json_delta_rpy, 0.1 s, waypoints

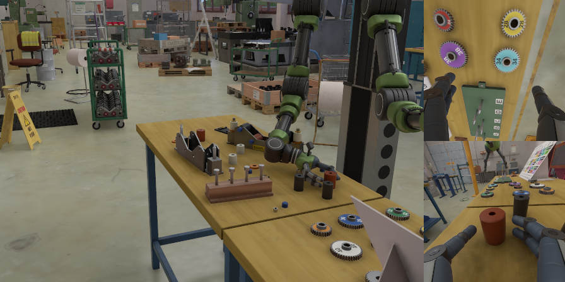R 298 296 27, -13 96 -24, 99 13 0, 60, tips 0 -39 145, 12 38 146, -12 38 146. L 262 778 119, 6 14 -99, -100 5 -6, 126, tips 0 75 145, 12 -74 147, -12 -74 147. Base. Camera 1155 1409 595, -34 -89 -30, -93 36 0

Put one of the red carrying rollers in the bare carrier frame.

{"right": {"position": {"x": -0.6, "y": 1.4, "z": -2.0}, "rotation": {"roll": -0.1, "pitch": -0.1, "yaw": 0.0}, "thumb": {"thumb_x": 0.0, "thumb_y": 0.1, "thumb_z": -0.2}, "index": {"index_x": 0.0, "index_y": 0.4, "index_z": 0.0}, "middle": {"middle_x": 0.0, "middle_y": 0.4, "middle_z": 0.0}}, "left": {"position": {"x": -0.2, "y": -0.6, "z": 1.0}}, "base": {"forward": -0.4, "left": -0.6, "turn_left": 0.0}}
